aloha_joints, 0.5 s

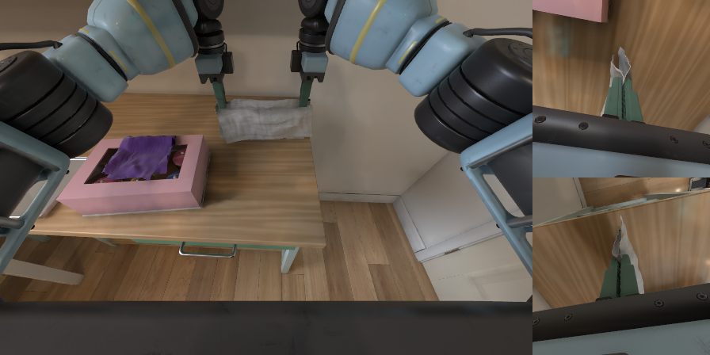R joints 129 5 -82 40 90 -102 -54, 664 -101 149, 1 1 -100, -100 0 -1, 2. L joints 126 8 -76 43 85 -104 -54, 661 120 146, -1 -2 -100, 100 1 -1, 2. Torso joints 368. Base. Head 0 52. Camera 203 0 402, 62 0 -79, 0 -100 0
[2.201, 0.140, -1.333, 0.749, 1.479, -1.822, -0.947, 0.02, 2.245, 0.094, -1.436, 0.707, 1.564, -1.772, -0.947, 0.02, 0.368, 0.000, 0.000, 0.000, 0.000, 0.908]

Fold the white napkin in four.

[2.190, 0.158, -1.331, 0.789, 1.478, -1.821, -0.926, 0.01, 2.237, 0.121, -1.433, 0.768, 1.561, -1.763, -0.914, 0.01, 0.367, 0.000, 0.000, 0.000, -0.001, 0.908]
